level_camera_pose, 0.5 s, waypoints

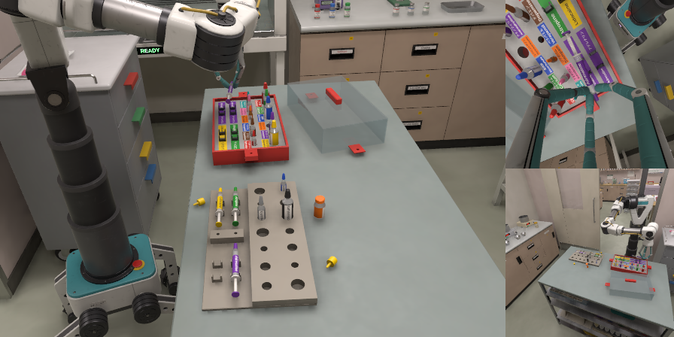R -77 523 1202, -1 100 0, -55 0 84, 6, tips 0 -7 198, 14 9 199, -5 3 198. Base. Camera 629, -2 57 82, 100 4 0
R481631550499600500445500584006t500500500i500500500m500500500 B500500500

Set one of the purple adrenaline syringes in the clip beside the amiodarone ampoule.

R481638551499600500444500583000t500505498i481491493m515500495
